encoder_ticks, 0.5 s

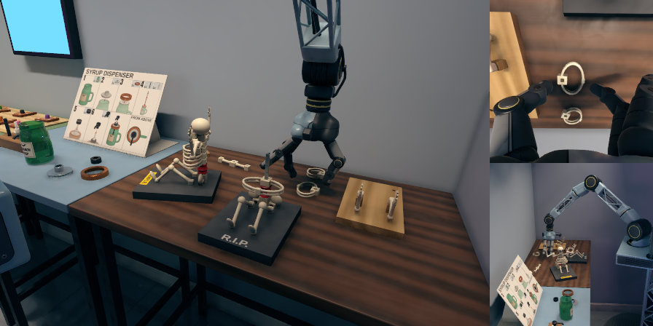R joints 25 53 27 90 -31 44 -88, 799 -90 56, 1 0 -100, -23 97 0, 70, tips 0 -48 175, 30 123 159, 0 46 178, -30 125 157. Torso joints 569. Camera 135 -423 380, 70 60 -38, 66 -75 3
2333,2647,2356,3069,1700,2554,1043,70,0,-48,175,30,123,159,0,46,178,-30,125,157,569

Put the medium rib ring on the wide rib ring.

2322,2661,2343,3067,1691,2540,1054,75,0,-51,175,30,125,157,0,49,178,-30,124,157,569
